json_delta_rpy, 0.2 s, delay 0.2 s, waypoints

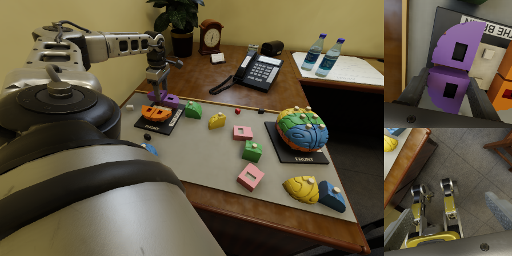R 299 -165 1103, 0 0 -100, 0 -100 0, 110. L 335 637 839, 0 0 -100, -81 -59 0, 57. Base. Head 54 45. Camera 87 66 1232, 41 58 -71, 81 -58 0

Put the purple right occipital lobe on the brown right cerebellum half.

{"right": {"position": {"x": 0.1, "y": 0.6, "z": -0.4}}, "left": {"position": {"x": 1.6, "y": -1.2, "z": -2.0}, "rotation": {"roll": 0.2, "pitch": -0.1, "yaw": 0.0}, "grip": 0.43}, "base": {"forward": -0.6, "left": 0.0, "turn_left": 0.0}}
